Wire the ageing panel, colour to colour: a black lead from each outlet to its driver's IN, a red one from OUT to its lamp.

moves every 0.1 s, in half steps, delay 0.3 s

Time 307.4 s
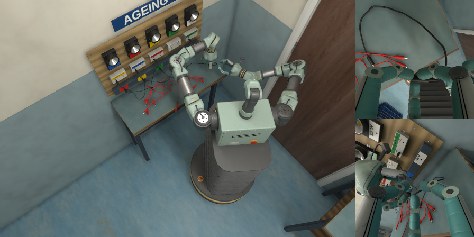C563 R559842527417501556497600494022t500481646i516509646m484510646e670810486 L539845528500600500588500547010t500514631i510495631m487493632e485785482

L494496500500512500500
Li494498497
R501496498500500500500
hold
hold
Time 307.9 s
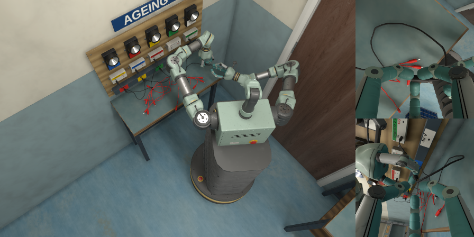C563 R548842519412500548488597479022t500481646i516509646m484510646e664814489 L532844530500600500599500514010t500514631i510495631m487493632e482783480

hold
hold
L501498498
R501498496 L503498499
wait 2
R501498498
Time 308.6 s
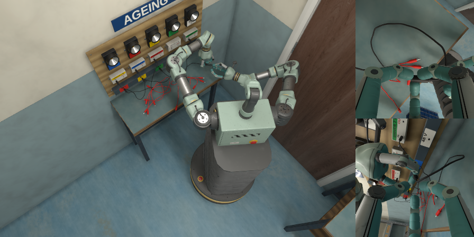C563 R548842519412500548488597479022t500481646i516509646m484510646e664814489 L532844530500600500599500514010t500514631i510495631m487493632e482783480

hold
Li494499498
R499500502497502501500
R494506511494502506500
R488510519491504510500
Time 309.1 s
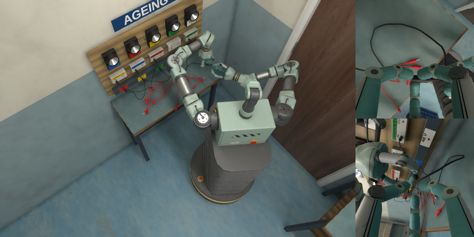C563 R548842519412500548488597479022t500481646i516509646m484510646e664814489 L532844530500600500599500514010t500514631i510495631m487493632e482783480

R476510524491502508500
R470504522494502505500
R467494517
R469488511
R472486508
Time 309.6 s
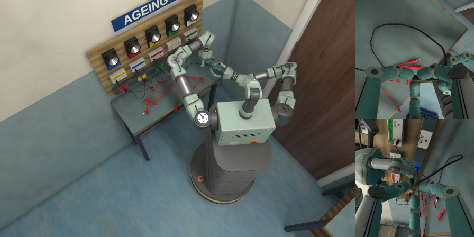C563 R546844523413499550484595475022t500481646i516509646m484510646e662817489 L533844530500600500599500514010t500514631i510495631m487493632e482783480

R474486509t500504500i496498500m504498500
R476490509
R479492506t500504500i496498500m504498500
R487496502t500504500i496498500m504497500
Rt500504500i496498500m504497500
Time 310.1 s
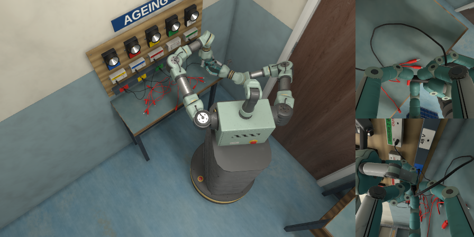C563 R539842526413499550483595474018t500483646i515508646m485509646e656817491 L532844530500600500599500514010t500514631i510495631m487493632e482783480

Rt500505500i496497500m504498500 Li493499497m509503494
Rt500501500i495497500m504497500
Rt500503499i496497498m503498499
Rt500507497i491494495m508495496
Rt500511495i487492492m512493493
Rm513493492
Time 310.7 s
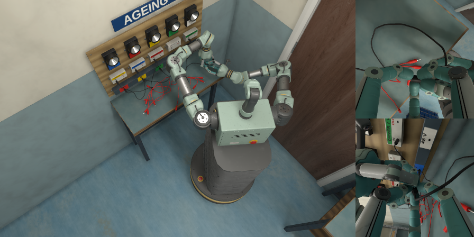C563 R537842526413499550483595474009t500487647i511507648m490506648e653817492 L532844530500600500599500514010t500513631i510494632m487492632e482783480

Rt500511495m512493493
hold
hold
Li496500498m505502497
Li499500500m501500500
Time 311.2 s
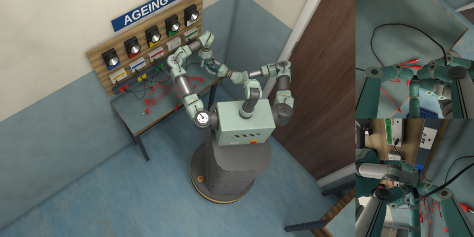C563 R537842526413499550483595474007t500488647i510507647m491505647e653817492 L532844530500600500599500514010t500513631i510494632m487492632e482783480

Lt500502500i501499500m499499500
Lt500503500i502499500m498499500
Lt500505500i503498499m497498499
Lt500508501i508495500m494497500
Lt500510502i508495501m494497500
Lt500509502m497499500
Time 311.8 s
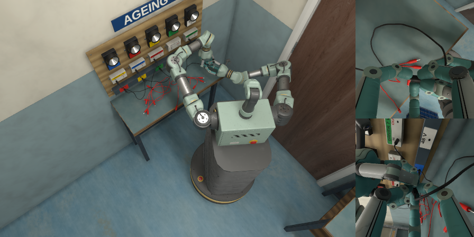C563 R537842526413499550483595474007t500488647i510507647m491505647e653817492 L532844530500600500599500514014t500514630i512494632m485490632e482783480

Lt500508503
Lm500501500
hold
Lt500500501
L496496499
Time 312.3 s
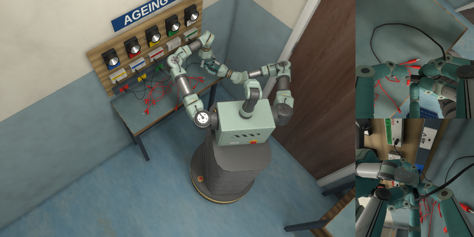C563 R537842526413499550483595474007t500489647i510507647m491505647e653817492 L532844530500600500599500514032t500527633i520489632m480488632e482783480

L491492501t500498500
L485484502t500498500
L483468501t500497499
L488454492502496501500
L498442479502490501500t500498499
L506448462500472500500t500498499
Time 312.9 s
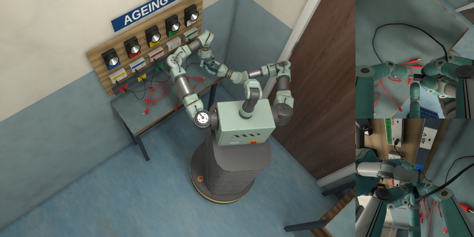C563 R537842526413499550483595474007t500489647i510507647m491505647e653817492 L530842530500600500599500514031t500525634i520489632m480489632e482782479

L507468445500446500500e477496486
L498494434500420500500e464518487
L488514431500400500500
L479524435500388500500
L472528443501382498500
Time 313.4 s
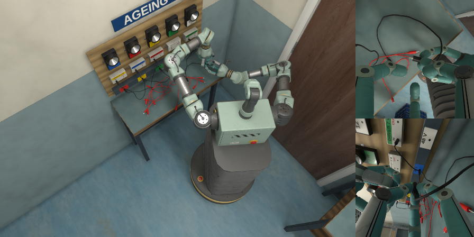C563 R537842526413498550483595474007t500489647i510507647m491505647e653817492 L530834523500600501592500539030t500523632i520489632m480489632e477778476

R499498504502502501500 L464530453500380500500
R493502515505508497500 L458534468499380497500
R480506536509518490500e454492513 L453538481498380499500
R463514564516532482500e418486520 L451546497498380499500
R448520591522542477500e388490522 L448550511500382500500
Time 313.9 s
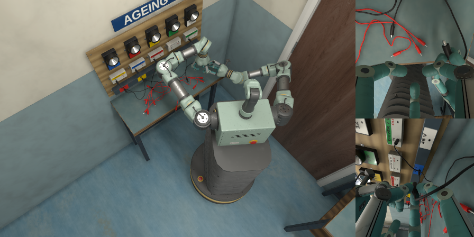C563 R537842527414498551483595475007t500489647i510507647m491505647e652818492 L524840511500600501531499595030t500523632i520489632m480489632e466786471

R436526610527550473500 L445552522500382500500
R435524614525548474500 L442554526500382500500
R439518600521540479500 L444554526500382500500
R455510578512528487500 L448554519500382500500
R469504551 L457550512502386501500
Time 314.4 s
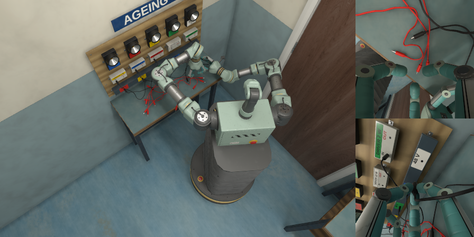C563 R526847547432501573494600494007t500489647i510507647m491505647e630817496 L513851514500600500447500585030t500523632i520489632m480489632e460798468

R484498531503506497500 L468544501502400501500
L478532495502424501500
L489520494500450500500
hold
L501500498500490500500
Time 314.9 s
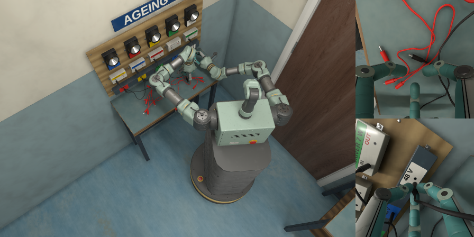C563 R520849559441500581500600500007t500489647i510507647m491505647e616819495 L503862517500600501402500522030t500523632i520489632m480489632e456808464

hold
hold
hold
hold
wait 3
Rt500512494i485490491m514492491
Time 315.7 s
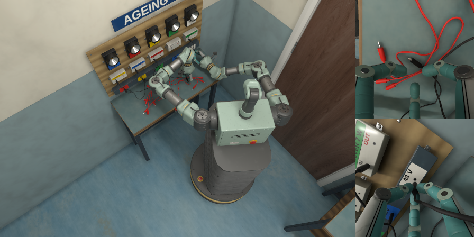C563 R519849559441500581500600500007t500489647i510507647m491505647e616819495 L502863516500600500401500511030t500523632i520489632m480489632e456810464

Rt500518489i477486483m522487484
Rt500522487i474484480m526485480
Ri474484479
Rm526485480
L503498497
hold
L503498497500502500500
R501498503501498503500 L503504499500516500500
R498498508503496503500 L503514497499534502500
R494500513503496503500 L504528495499562502500
R491498514 L504540493499580502500
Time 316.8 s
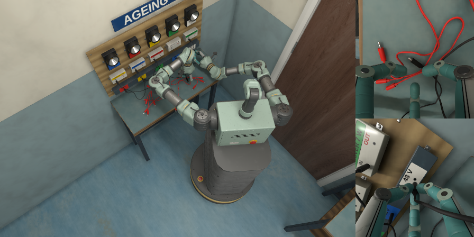C563 R519849559441500581500600500005t500489647i509507647m491505646e616819495 L503863516500600500401500512030t500523632i520489632m480489632e456810464

R490498512 L502546494500572500500
R490496512 L501546496500550500500
R489498513 L501536498
R488500517 L503526499t500496500i497502500m503501500
R485500520 L503516499500502500500i496502500m504502500
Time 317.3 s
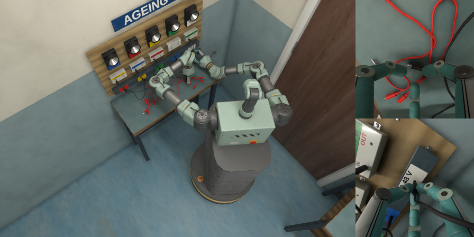C563 R518849562439498580499600502005t500489647i509507647m491505646e613820494 L503871516500600500416500554030t500523632i520489632m480489632e456812463

R484500524 L500510500t500496500i496502500
R486498523 Lt500496500i496502500m504502500
R491498516500500500500 L499504502i496503500m504502500
R501496504 L500502500t500497500i496503500
R508494494e510490503 Lt500496500i496503500m504502500
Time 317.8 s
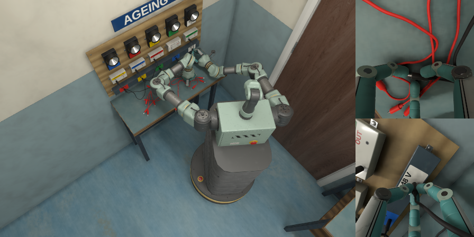C563 R515849565439498579498600502005t500489647i509506646m492504646e610821493 L503876515500600500419500559022t500519632i516490633m483490632e456814463

R508494494 L500500500t500496500i500499500m499500500
R506494494 Lt500500499i499500500m501501500
Lt500499499i495502498m504504498
Lt500497498i493504496m507506496
Lt500496497i492504495m508506495
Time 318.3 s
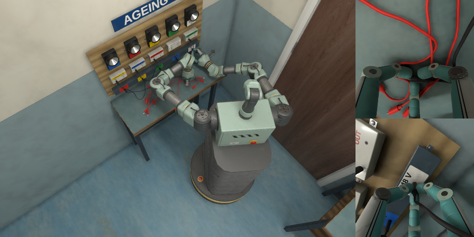C563 R516849564439498579499600502005t500489647i509506646m492504646e611820494 L503876516500600500419500559013t500513632i512493632m486491632e456814463

Li493503496
Lt500496498
Lt500497499
Rt500519489i478486484m522488484
Rt500508496i490494494m510495494 L502494494
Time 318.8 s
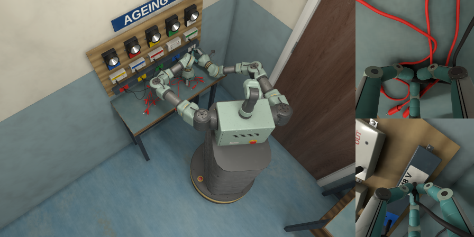C563 R516849564439498579499600502005t500489647i509506646m492504646e611820494 L503876516500600500419500559010t500513631i510496631m487492632e456814463

Rt500499500i501500500m499500500 L505486491
Rt500498500i501501500m499501500 L511472487500504500500i495501498m507504497
Rt500497500i502501500m498501500 L519456481500512500500t500498499i496500498m506503497
R508496494t500497499i503501499m497502499 L531442476500530500500
R510496488t500499499i502500499m498501499 L540432473500550500500i496501498
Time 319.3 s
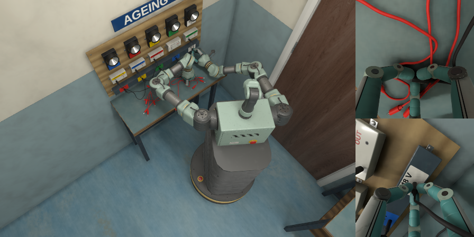C563 R516849564439498579499600502007t500487647i510507647m491505646e611820494 L503876515500600500419500559010t500512631i510496631m487493632e456814463

R521496473t500496500i504502500m495503500 L550428474500574500500
R533496456 L555428478500590500500
R550496434i503501500 L557430480499602502500
R563492419499498502500t500499500i502500500e580500506 L554430488500606500500
R576484406494494505500e595496505 L548430494500608500500
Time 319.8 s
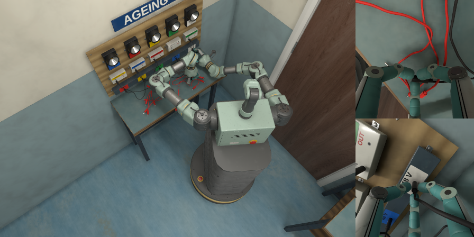C563 R518849562439498579499600502017t500483647i514509646m486508646e615820494 L510863510500600500442500582010t500512631i510496631m486493633e457804465

R584472400491488510500e611484501 L544430501500608500500
R592460399485482514500 L539434510500608500500t500497499i495501497m507504496
R599450399482476517500 L536436518500608500500i494501497m508504496
R597444405482474517500 L534446532500608500500t500496498i493502496m509505495
R588448414482476517500 L535456542500610500500
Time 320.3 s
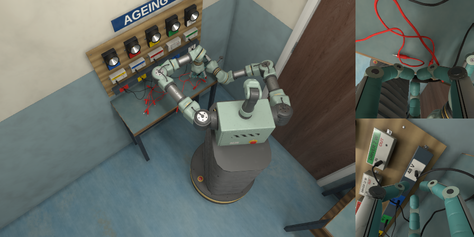C563 R532847544436499577496600498022t500481647i516509646m484509646e637818495 L520849509500600500517500599010t500512631i510496631m486493633e463791470

R567458433485480514500 L534470559500610500500e557472531
R546470454489486509500 L535480570500608500500
R525482472494492506500 L529486574500600500500
L523488572500592500500
L516490557502572501500
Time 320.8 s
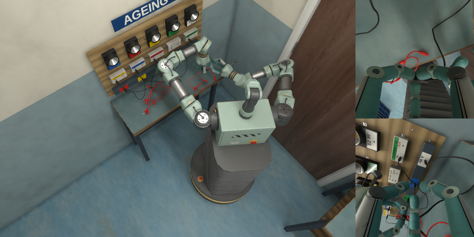C563 R550837526425500566486598484022t500481647i516509646m484509646e661812490 L528839518500600500583500556009t500512631i509497631m486493633e474782475

L508492540502550501500t500497498i495501497m508504495
L504494520503528499500t500498499i496500498m507503496
hold
L500498500
hold
